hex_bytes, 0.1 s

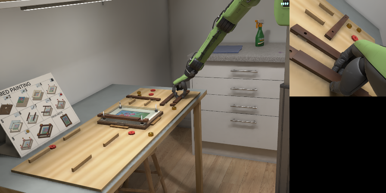R 163 621 1924, 0 100 0, -90 0 44, 19, tips 15 28 124, 24 62 126, 6 62 125, -10 41 61. Base. Camera 648, -2 30 95, 100 7 0

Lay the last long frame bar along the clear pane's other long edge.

7F181478A8117EA81CF358008008008008008008037EE7F98008017EA800800800
